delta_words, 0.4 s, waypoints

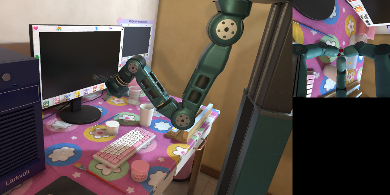R -109 362 952, -21 58 79, 62 -54 57, 12, tips 0 -15 137, 12 7 137, -13 7 137. Base. Camera 548, 4 36 93, 99 -11 0

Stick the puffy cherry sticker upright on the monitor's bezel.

R left 83 up 20 near 50 tipaway 17 ccw 19 tipright 5 close 12t500502499i497498498m503498498 B500500500
